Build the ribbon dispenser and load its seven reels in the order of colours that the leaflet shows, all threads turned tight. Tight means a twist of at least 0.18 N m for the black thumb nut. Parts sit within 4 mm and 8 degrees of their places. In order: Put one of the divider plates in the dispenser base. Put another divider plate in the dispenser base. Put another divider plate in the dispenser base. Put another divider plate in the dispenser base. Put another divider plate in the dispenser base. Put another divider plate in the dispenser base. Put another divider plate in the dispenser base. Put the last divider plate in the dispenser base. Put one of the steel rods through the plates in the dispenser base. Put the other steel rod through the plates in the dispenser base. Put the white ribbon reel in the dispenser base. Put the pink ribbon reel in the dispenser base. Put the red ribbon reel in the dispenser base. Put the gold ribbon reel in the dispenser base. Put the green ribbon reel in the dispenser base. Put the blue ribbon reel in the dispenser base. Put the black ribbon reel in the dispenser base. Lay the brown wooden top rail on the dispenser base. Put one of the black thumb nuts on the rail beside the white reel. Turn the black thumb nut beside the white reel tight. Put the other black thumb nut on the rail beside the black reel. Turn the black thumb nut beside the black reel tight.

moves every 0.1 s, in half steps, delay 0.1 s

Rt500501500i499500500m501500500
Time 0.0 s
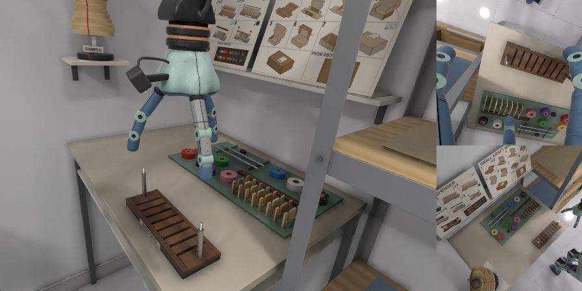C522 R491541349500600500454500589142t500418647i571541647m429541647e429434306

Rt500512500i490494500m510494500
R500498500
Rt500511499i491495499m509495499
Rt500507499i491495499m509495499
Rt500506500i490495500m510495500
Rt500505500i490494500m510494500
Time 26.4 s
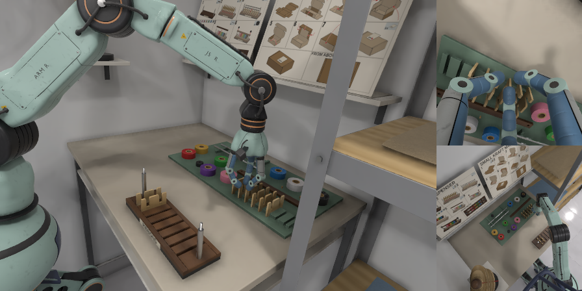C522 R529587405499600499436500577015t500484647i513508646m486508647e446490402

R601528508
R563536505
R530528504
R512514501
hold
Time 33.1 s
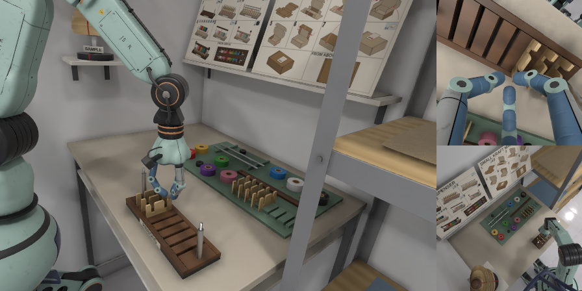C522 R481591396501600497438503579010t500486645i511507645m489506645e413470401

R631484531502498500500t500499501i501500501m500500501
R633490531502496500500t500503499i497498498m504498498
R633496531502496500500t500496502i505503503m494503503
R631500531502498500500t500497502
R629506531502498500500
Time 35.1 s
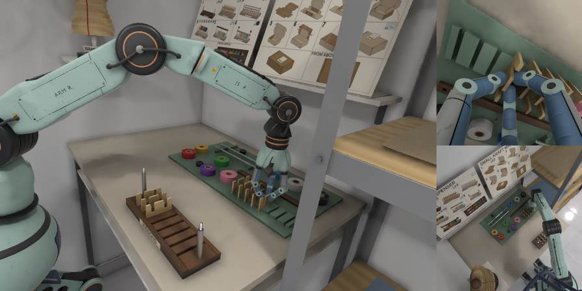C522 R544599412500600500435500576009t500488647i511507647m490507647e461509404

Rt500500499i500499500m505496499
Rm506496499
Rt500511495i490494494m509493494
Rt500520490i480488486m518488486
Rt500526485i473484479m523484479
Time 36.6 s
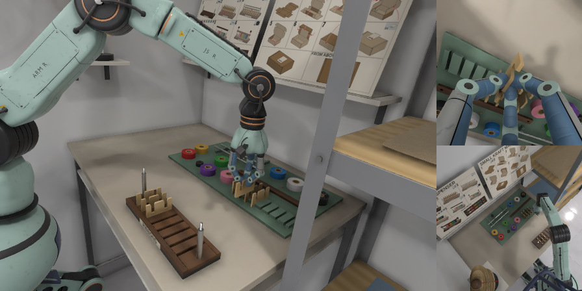C522 R523584404501600501436500577000t500490646i506505645m495505646e445489402

R389494463
R388498461500502502500
R388504461500502502500
R393510463
R397522464498502502500
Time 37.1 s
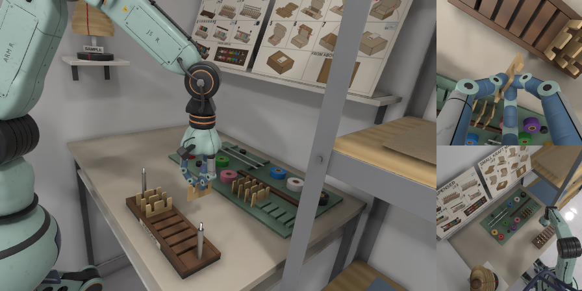C522 R493584394501600501437500578000t500490646i506505645m495505646e422474400

R405532466
R434538477
R465540489
R490528497
R498510498
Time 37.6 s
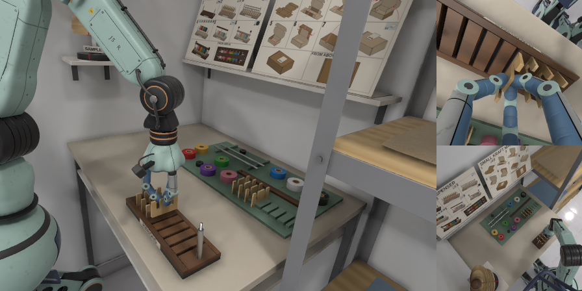C522 R475593388501600500438500578000t500490646i506505645m495505646e412470399

hold
hold
R502508502496502498500
R504516502494502497500
R502514502496500498500
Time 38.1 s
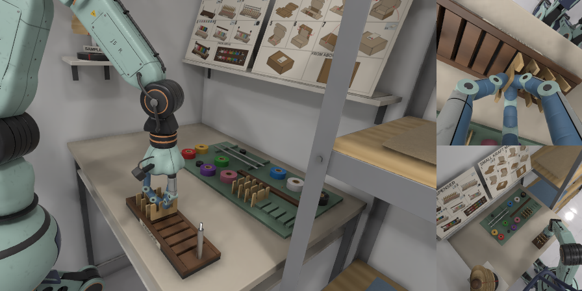C522 R476594388501600498438502579000t500490646i506505645m495505646e413470399

R500510500
R500510500
R500512500
R500512500
R500512500
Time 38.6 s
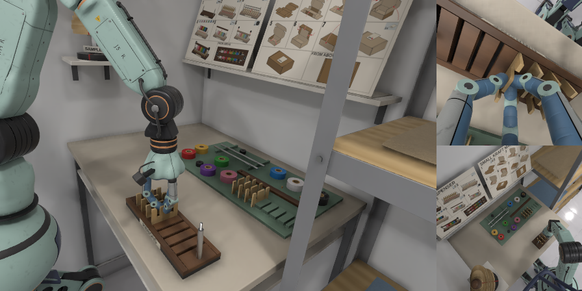C522 R476597388502600497438504579000t500490646i506505645m495505646e415471399

hold
hold
hold
R500502500t500512494i487492492m513491491
Rt500501500i499500500m501500500
Rt500498500i502501500m498501500
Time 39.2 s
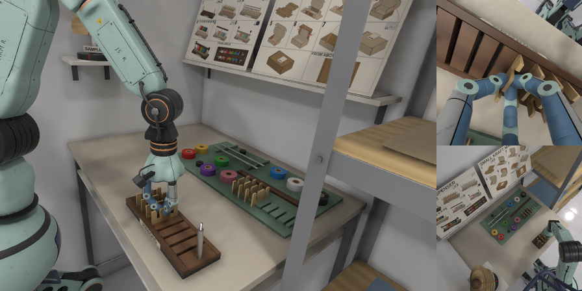C522 R476599388502600497438504579001t500490647i506505645m495505646e416472399

Rt500496500i503502500m497502500
Rt500494499i505502499m493503499
Rt500494499i505501500m493502500
Rt500497500i505501501
hold
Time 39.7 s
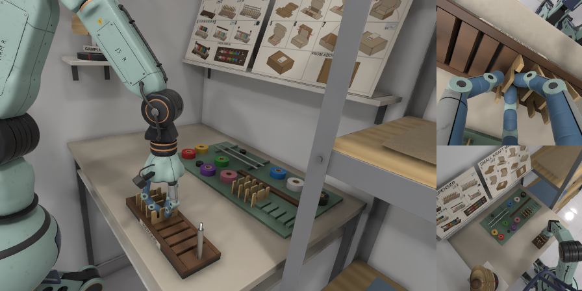C522 R476599388502600497438504579014t500483646i511508645m488509646e416472399

R500490500t500501500m498500500
R502472502t500501500
R523460510t500501500m500499500
R560458527t500501500
R592466541
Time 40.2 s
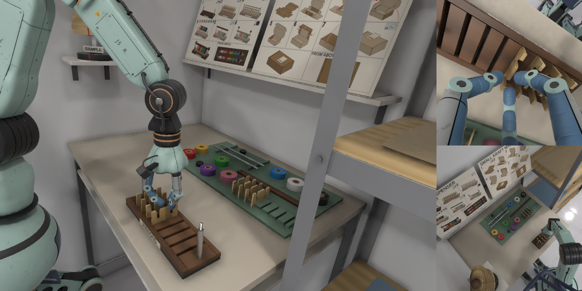C522 R479593389502600497438504579016t500483647i513508646m486508646e414471399

R608476547502498502500
R613486551
R617490553504496500500
R617494553
R619500552504498500500
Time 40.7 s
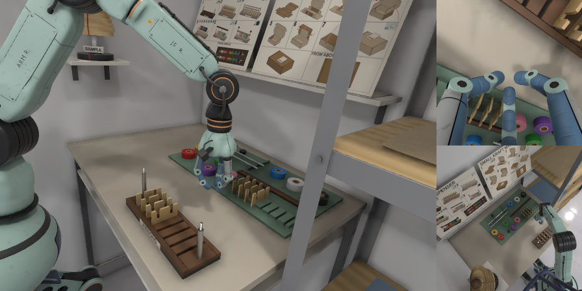C522 R509587403500600498436502577016t500484647i513508646m486508646e431479402

R617508553504498500500
R613514551
R594524540502498498500
R560534527
R531530513
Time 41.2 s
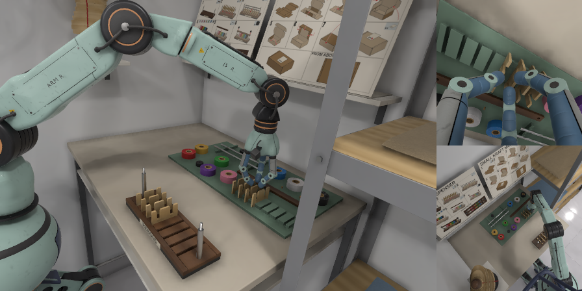C522 R537591416499600500435500576016t500484647i513508646m486508646e454499406

hold
hold
hold
hold
R502508500
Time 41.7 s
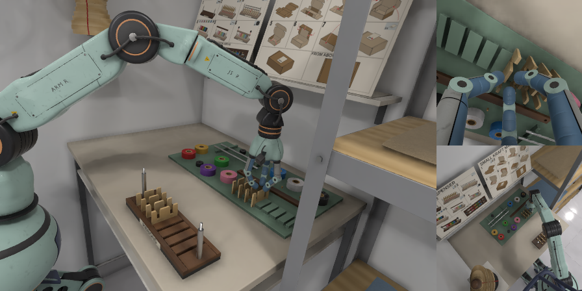C522 R539594417500600500435500576016t500484647i513508646m486508646e457503406

R502518500
R500524500
R500524500t500505500i496497500m504498500
R500516500
Rt500505500m504498500
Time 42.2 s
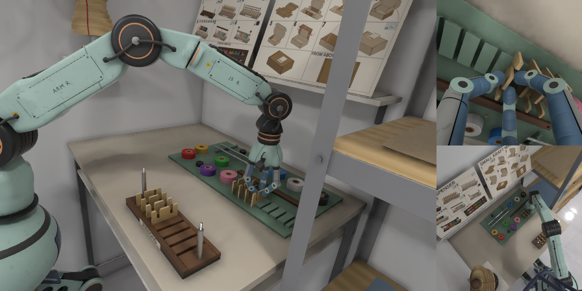C522 R540599417500600500435500576012t500486647i512507647m488507647e458505406

Rt500501500i496497500m504497500
Ri501500500m504497500
Ri501500500m505497500
Rt500500499m505496499
Rt500506497i493495497m506495496
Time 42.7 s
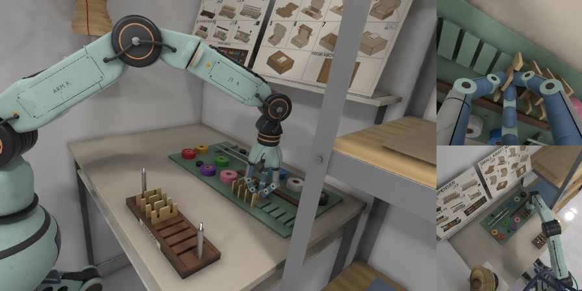C522 R540599417500600500435500576007t500487647i511506647m493505648e458505406

Rt500515492i482489489m516490488
Rt500523487i474485480m523486480
Rt500523486i475485479m524485478
Rt500522487i476486480m523485479
R500498500
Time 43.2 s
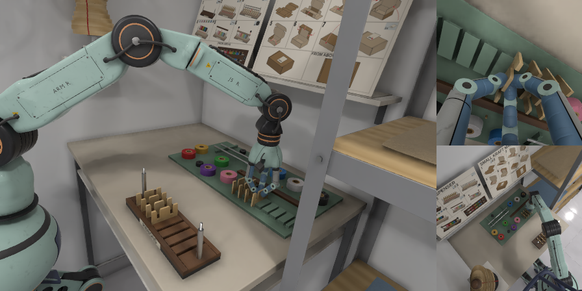C522 R540599417500600500435500576000t500489646i506504645m496504645e458505406

R496482498
R485464493
R456456474
R424460454
R403468444500502502500
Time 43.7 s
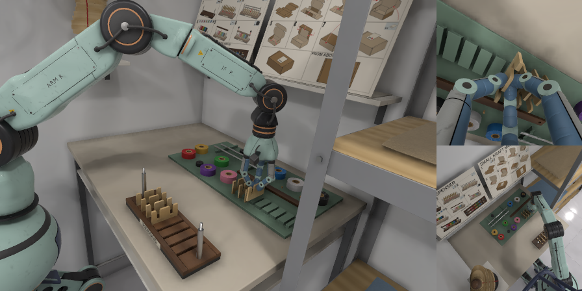C522 R533592413501600500435500576000t500489646i506504645m496504645e454499405

R395478440
R397486440500502502500
R395490438
R392494437498502502500
R395498438498504502500
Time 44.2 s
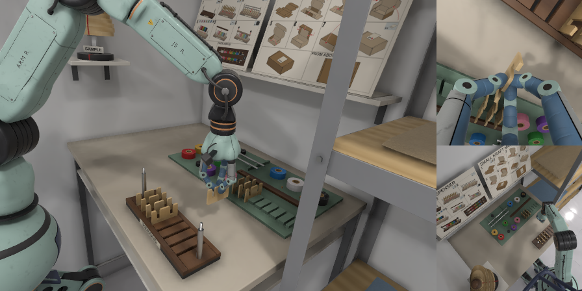C522 R505587397501600501436500577000t500489646i506504645m496504645e432480400

R397506438
R403516442
R426526458
R458532477
R483524489
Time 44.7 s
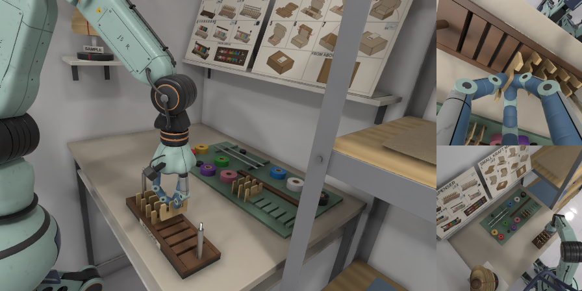C522 R481591383501600501438500578000t500489646i506504645m496504645e416471398

hold
hold
hold
R502510502496502498500
R502518504492504497500
R502516504
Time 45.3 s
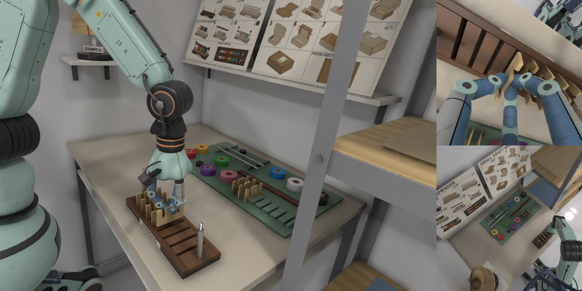C522 R480593382501600499438501579000t500489646i506504645m496504645e417472397

R500510502
R500510500
R500512500
R500512500
R500512500
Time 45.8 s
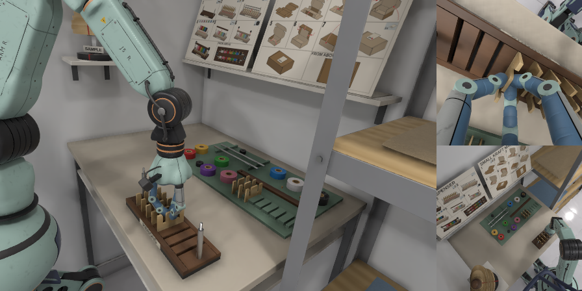C522 R481597382501600496439504579000t500489646i506504645m496504645e419473398

R500508500
hold
hold
Rt500511494i487492491m512492491
Rt500499500i499500500m501500500
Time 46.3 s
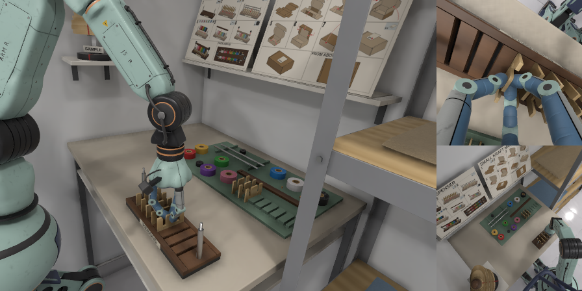C522 R480599382501600497439504579000t500489646i506504645m496504645e420473398

Rt500498500i502501500m498501500
Rt500496500i504502500m497502500
Rt500496499m497502499
Rt500497500
Rt500499500i502501500m495502500
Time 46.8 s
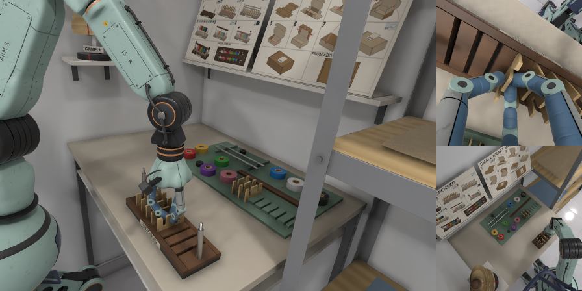C522 R481599382501600497439504579009t500484646i510506645m493507645e420473398

Ri503501501m495502501
R500490500i503501501m495501501
R502474500i503501501
R519462514m498500501
R549460536
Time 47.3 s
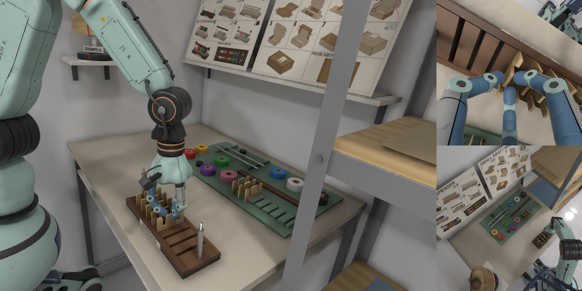C522 R481595383502600497439504579015t500484646i513508646m487508646e419472398

R577466556
R594474566502498502500
R600484572504496502500
R602490572504496500500
R600496572504496500500
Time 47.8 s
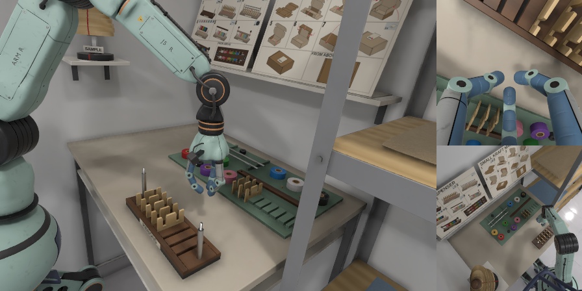C522 R504588399500600497438502578016t500484646i514508646m486508647e428477401

R602500574504496500500
R602508572
R598516570502498498500
R579524558504498498500
R551532536
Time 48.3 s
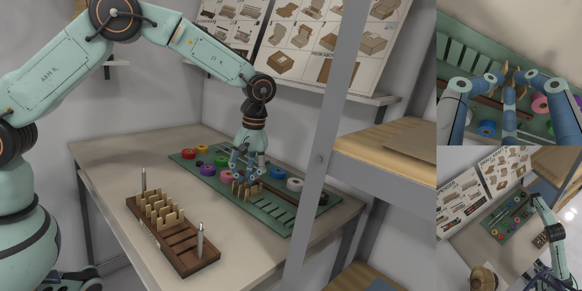C522 R530590418500600499436501577016t500484646i514508646m486508647e448493407

R525530516502498498500
R508516505
R502504502
hold
hold
R500508500
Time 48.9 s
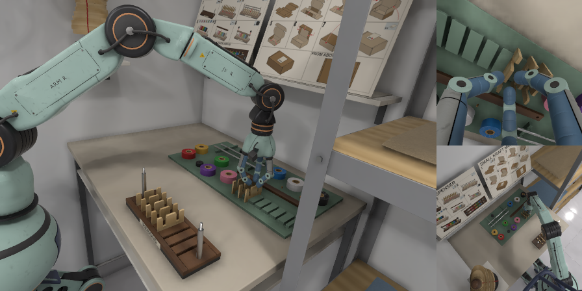C522 R535594422501600500435500576016t500484646i514508646m486508647e454500409

R500516498
R500522498
R500522500t500504500i496498500m504497500
R500516502
Rt500504501m505497500
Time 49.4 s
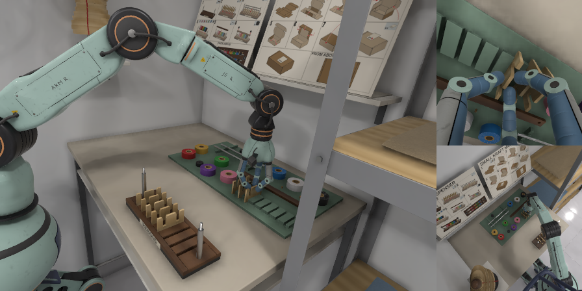C522 R535598422501600500435500576015t500484646i514508646m487508647e455502409

Rt500504500i496498500m505497499
Rt500499500i496497500m501499499
Ri496497500
Ri495497500m499500500
Rt500501499i497498499
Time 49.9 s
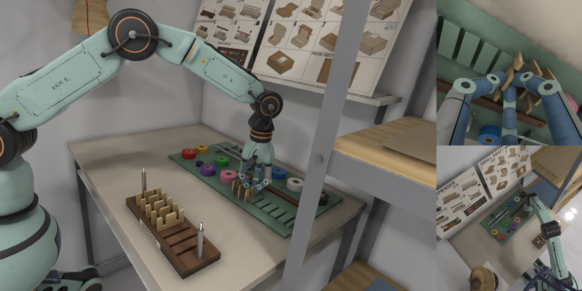C522 R535599422501600500435500576007t500486647i508505647m491506646e455502409

Rt500510495i490494493m510494494
Rt500518491i481488485m520488486
Rt500523487i476485479m526485479
Rt500521488
R498496498m523486481
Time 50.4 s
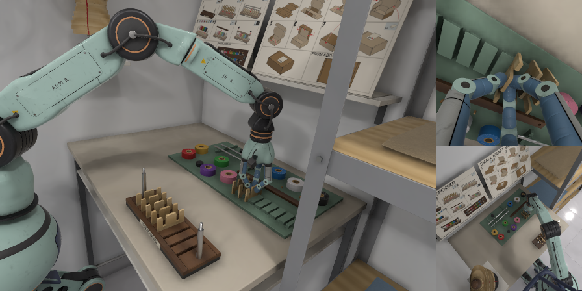C522 R535599422501600500435500576001t500489646i504504645m493504645e455502409

R496480496m523486481
R489464489
R463458467500502502500
R435460441
R417468425500502500500
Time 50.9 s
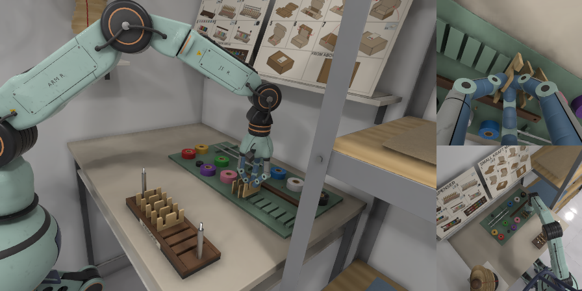C522 R532593419500600500435500576000t500489646i504504645m494504645e451497407

R413478421
R411484419498502502500
R409490419498502502500
R409494417500502502500
R411498419500504502500
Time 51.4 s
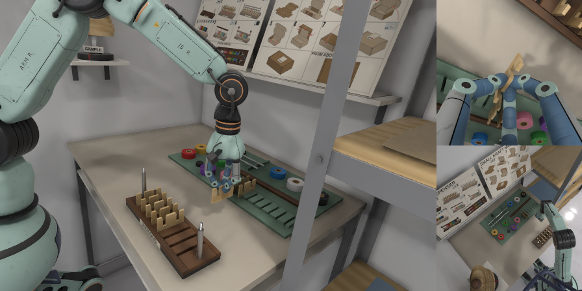C522 R508587397501600500437500577000t500489646i504504645m494504645e433480400

R411506419
R415514425
R439526447
R465534467
R487524485
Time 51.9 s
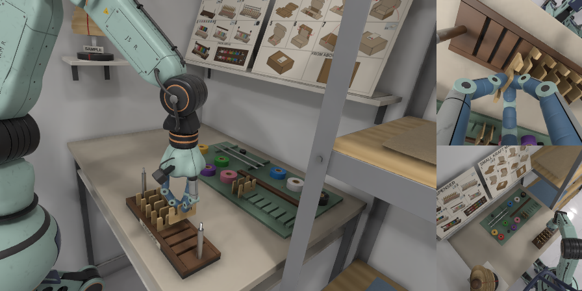C522 R486590378501600501438499578000t500489646i504504645m494504645e420473396

R498508496498500500500
hold
hold
R500510502494500500500
R502520502490498501500
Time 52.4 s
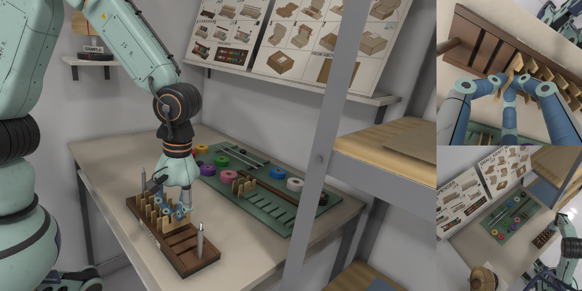C522 R485593376500600500438500578000t500489646i504504645m494504645e421473395

R502518502
R500510502
R498510500
R500512500
R502512500
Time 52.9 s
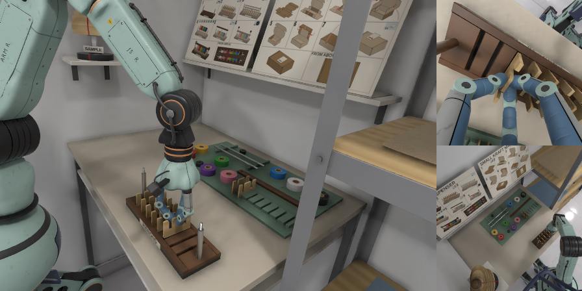C522 R485597376500600496437503578000t500489646i504504645m494504645e423474396

R500512500
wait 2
R500502500
hold
Rt500515491i482488486m518489487
Rt500505497i493496496m507496496
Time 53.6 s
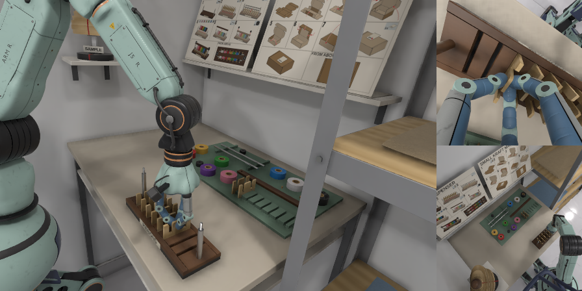C522 R485599376500600496437503578000t500489646i504504645m494504645e425475396

Rt500499500i501500500m499500500
Rt500497500i503502500m497502500
Rt500496500i504502500m496502500
hold
Rt500498500
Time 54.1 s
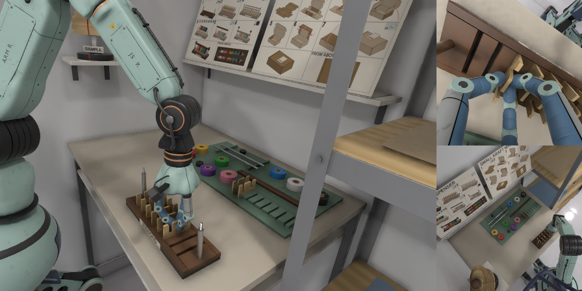C522 R485599376500600496437503578007t500485646i507506646m491506645e425475396

Rt500500501i505502500m497501500
R500496500t500500501i506502501m497502501
R502480500m497502501
R506466505500504500500i502501501m499501501
R520462528500526500500m499500501
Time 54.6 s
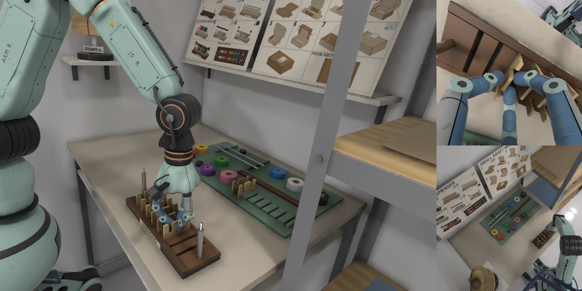C522 R485597376500600496437503578015t500484647i513508646m487508646e424474396

R536466551502552500500
R545476558502570500500
R542486553502578500500
R540488549502584500500i501500500
R536492545502586500500
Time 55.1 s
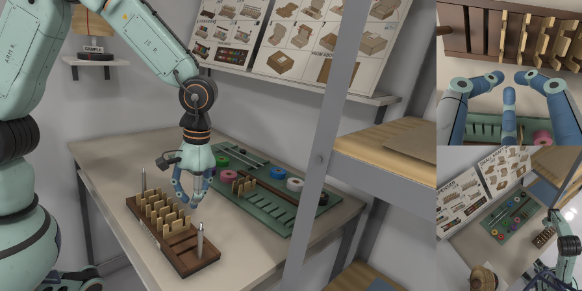C522 R494590388499600496481503598016t500484647i513508647m486508647e425475398

R534494543502586498500
R532496542502584498500
R531496540502584498500
R531496540502584498500
R531498540502584498500
